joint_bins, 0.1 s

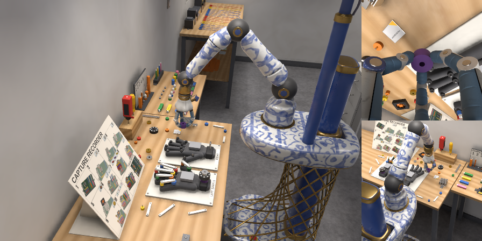R joints 7 39 9 106 -10 35 -105, 518 5 99, 1 0 -100, -40 92 0, 27, tips 0 -21 146, 19 11 146, -19 11 146. Torso joints 590. Base. Camera 294 1400 1013, 14 -83 -54, -98 -18 3

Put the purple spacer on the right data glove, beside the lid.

122 119 128 141 128 124 136 21 128 128 128 128 128 128 128 128 128 128 128 128 128
